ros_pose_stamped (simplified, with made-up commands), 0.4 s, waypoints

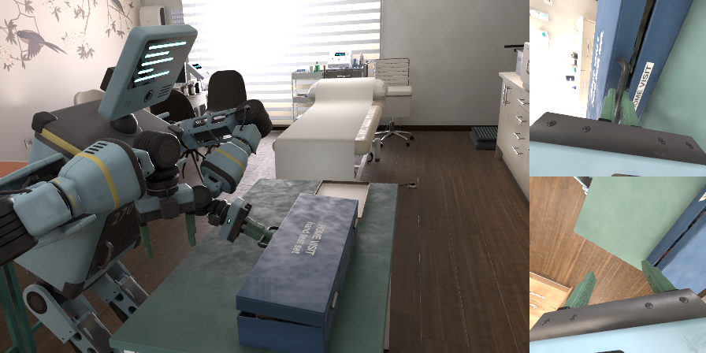R 382 -268 229, 0 0 -100, 71 70 0, 81. L 492 30 112, 89 0 -45, -45 0 -89, 10. Base. Camera 850 -1016 654, -30 90 -32, 95 30 -7
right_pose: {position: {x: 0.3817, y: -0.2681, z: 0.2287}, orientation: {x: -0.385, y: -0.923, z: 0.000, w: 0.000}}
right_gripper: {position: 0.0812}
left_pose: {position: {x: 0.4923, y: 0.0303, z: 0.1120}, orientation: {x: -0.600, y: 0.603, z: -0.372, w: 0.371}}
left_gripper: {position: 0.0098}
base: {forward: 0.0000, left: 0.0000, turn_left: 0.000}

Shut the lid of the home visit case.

right_pose: {position: {x: 0.3818, y: -0.2677, z: 0.2288}, orientation: {x: -0.386, y: -0.923, z: 0.001, w: 0.001}}
left_pose: {position: {x: 0.4918, y: 0.0317, z: 0.1027}, orientation: {x: -0.597, y: 0.605, z: -0.369, w: 0.375}}
left_gripper: {position: 0.0069}
base: {forward: 0.0000, left: -0.0001, turn_left: 0.000}
